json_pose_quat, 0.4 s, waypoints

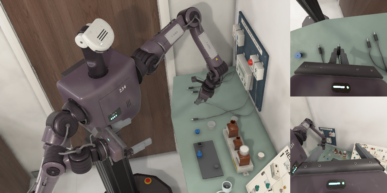R 365 -99 558, 18 97 -16, 98 -18 3, 110. L 134 495 64, -38 -22 -90, -45 89 -2, 11. Base. Camera 964 -503 1407, -57 44 -70, 71 69 -14
{"right": {"position": [0.365, -0.099, 0.558], "rotation": [0.407, -0.578, -0.496, -0.504], "gripper": 0.110}, "left": {"position": [0.134, 0.495, 0.064], "rotation": [0.214, 0.222, -0.949, 0.063], "gripper": 0.011}, "base": [0.000, 0.000, 0.000]}

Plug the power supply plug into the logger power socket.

{"right": {"rotation": [0.407, -0.577, -0.496, -0.505]}, "left": {"position": [0.154, 0.538, 0.125], "rotation": [0.189, -0.151, -0.970, -0.027], "gripper": 0.000}}
